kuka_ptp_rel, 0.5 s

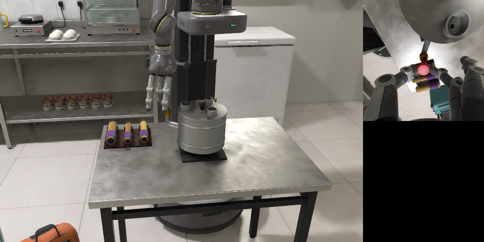R joints 45 40 3 121 -13 22 -10, 392 -293 192, 0 0 -100, 86 -51 0, 26, tips 0 -26 175, 30 97 176, 0 23 177, -30 97 176. Torso joints 891. Camera 1548 -587 663, -86 27 -43, 30 95 0

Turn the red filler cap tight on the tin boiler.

PTP_REL {A1 -1.31, A2 1.18, A3 -0.32, A4 -0.03, A5 0.44, A6 -1.35, A7 1.33}
GRIP(10.9)
